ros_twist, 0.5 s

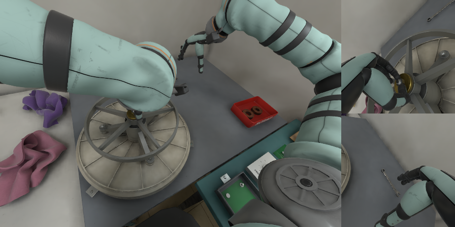R 513 -334 206, -1 0 -100, 99 17 -1, 81, tips 13 -11 103, 20 89 104, 6 89 105. L 424 -97 150, 0 1 -100, -99 -16 0, 5, tips 15 -25 90, 15 -49 91, 6 -36 62. Base. Head -30 38. Camera 183 -45 432, 53 -39 -76, -48 -87 11

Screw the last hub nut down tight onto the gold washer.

right_twist: {linear: {x: 0.000, y: 0.000, z: 0.000}, angular: {x: 0.00, y: 0.00, z: 0.00}}
right_gripper: {position: 0.081}
right_thumb: {thumb_x: 0.000, thumb_y: 0.000, thumb_z: 0.000}
right_index: {index_x: 0.000, index_y: 0.000, index_z: 0.000}
right_middle: {middle_x: 0.000, middle_y: 0.000, middle_z: 0.000}
left_twist: {linear: {x: 0.003, y: -0.005, z: 0.000}, angular: {x: -0.01, y: 0.02, z: -2.19}}
left_gripper: {position: 0.000}
left_thumb: {thumb_x: 0.001, thumb_y: -0.014, thumb_z: -0.005}
left_index: {index_x: 0.004, index_y: 0.016, index_z: -0.008}
left_middle: {middle_x: 0.000, middle_y: 0.000, middle_z: -0.008}
cmd_vel: {linear: {x: 0.000, y: 0.000}, angular: {z: 0.000}}
head: {pan: 0.00, tilt: 0.00}
